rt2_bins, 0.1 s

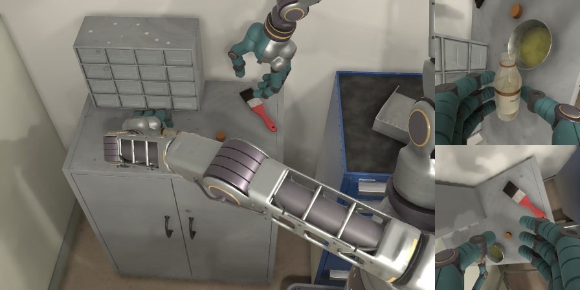R 481 -580 227, 29 -17 -94, -89 31 -33, 50, tips 0 -41 232, 37 38 234, 0 38 234, -37 38 234. L 777 -443 72, -8 -69 -72, -14 72 -68, 50, tips 0 40 232, 37 -36 234, 0 -38 234, -37 -37 234. Camera 414 536 1317, 11 -61 -79, -99 -11 -5

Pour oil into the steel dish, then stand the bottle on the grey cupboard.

0 128 128 128 128 128 128 192 128 128 128 128 128 128 128 128 128 128 128 128 129 129 129 126 137 133 210 128 128 128 128 128 128 128 128 128 128 128 128
